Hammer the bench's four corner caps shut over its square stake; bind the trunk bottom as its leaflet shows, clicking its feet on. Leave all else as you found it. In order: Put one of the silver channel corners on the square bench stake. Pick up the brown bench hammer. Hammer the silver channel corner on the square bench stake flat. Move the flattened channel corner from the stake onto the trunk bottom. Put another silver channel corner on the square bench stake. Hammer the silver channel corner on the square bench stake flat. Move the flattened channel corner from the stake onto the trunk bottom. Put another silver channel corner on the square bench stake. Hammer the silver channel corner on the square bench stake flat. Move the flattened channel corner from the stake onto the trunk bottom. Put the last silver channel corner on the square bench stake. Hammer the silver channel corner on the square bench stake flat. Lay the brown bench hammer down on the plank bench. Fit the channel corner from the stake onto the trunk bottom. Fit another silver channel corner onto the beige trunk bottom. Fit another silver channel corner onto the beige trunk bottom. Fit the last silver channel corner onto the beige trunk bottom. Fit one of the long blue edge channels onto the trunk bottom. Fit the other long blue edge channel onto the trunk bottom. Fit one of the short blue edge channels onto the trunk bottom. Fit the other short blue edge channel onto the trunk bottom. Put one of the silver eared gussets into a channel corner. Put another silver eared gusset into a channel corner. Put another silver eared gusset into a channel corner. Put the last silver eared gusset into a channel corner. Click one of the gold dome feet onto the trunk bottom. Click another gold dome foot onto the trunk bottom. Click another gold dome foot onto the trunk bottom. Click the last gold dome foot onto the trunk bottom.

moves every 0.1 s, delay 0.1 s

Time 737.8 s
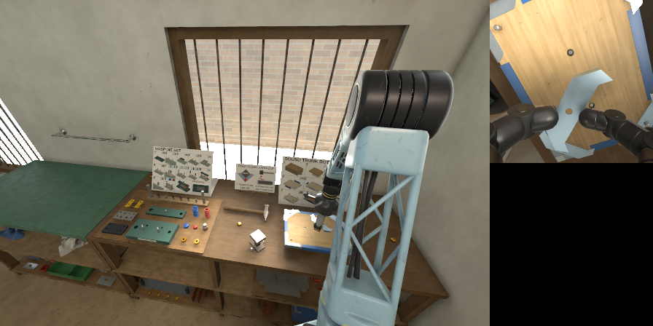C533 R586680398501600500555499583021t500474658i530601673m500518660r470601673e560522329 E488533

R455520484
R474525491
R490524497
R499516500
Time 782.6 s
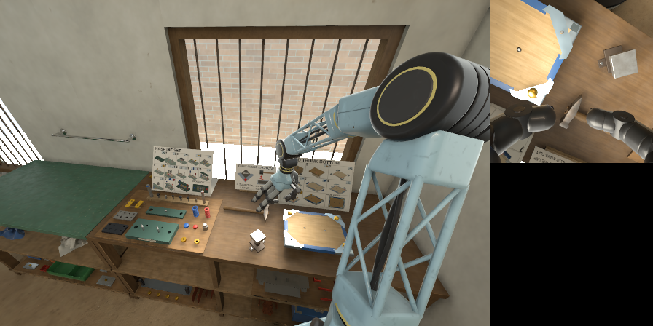C533 R542654410500600500405500470032t500471658i530624657m500527660r470624657e568518319 E488533

B500500509
B500500517
B500500525
R499500500 B500500532
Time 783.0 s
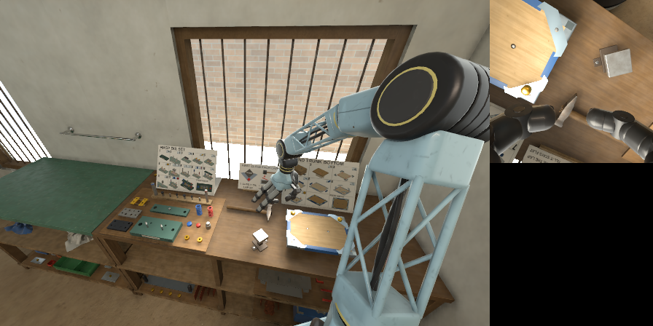C533 R542654410500600500405500470032t500471658i530624657m500527660r470624657e569518319 E488533

B500500539
R499500500 B500500545
R499500500 B500500551
B500500557
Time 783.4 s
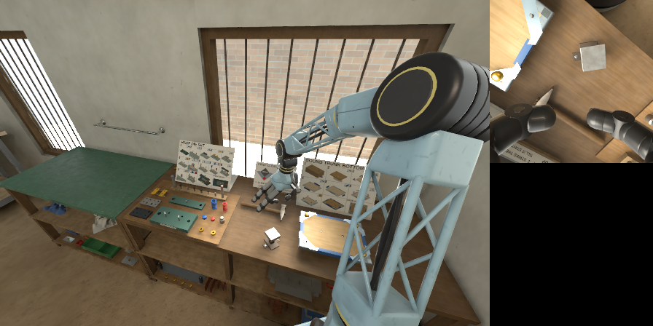C533 R542655410500600500405500470032t500471658i530624657m500527660r470624657e568518319 E488533

B500500563
R499499499 B500500567
R499499499500499500500 B500500571
B500500575
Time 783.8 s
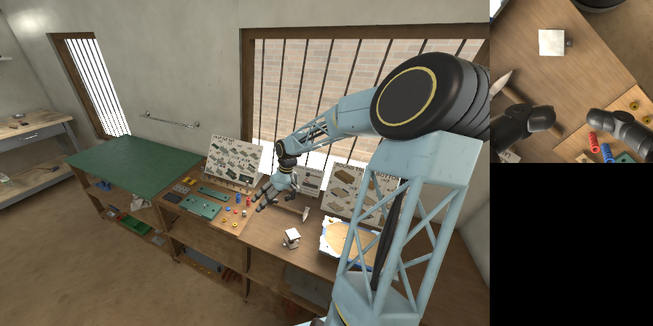C533 R542654409500600500405500469032t500471658i530624657m500527660r470624657e568518319 E488533

B500500579
B500500581
B500500583
R500500500 B500500584
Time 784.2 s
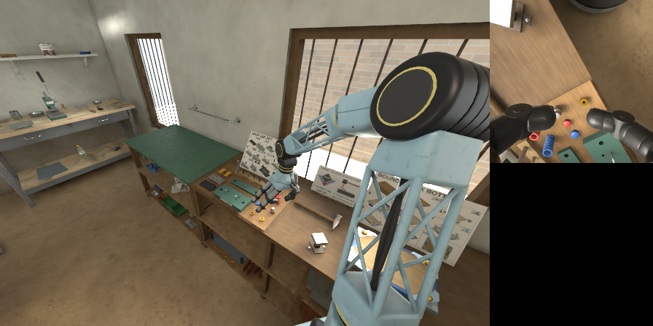C533 R542654409500600500405500469032t500471658i530624657m500527660r470624657e568518319 E488533

B500500584
B500500584
R500500500 B500500583
B500500582
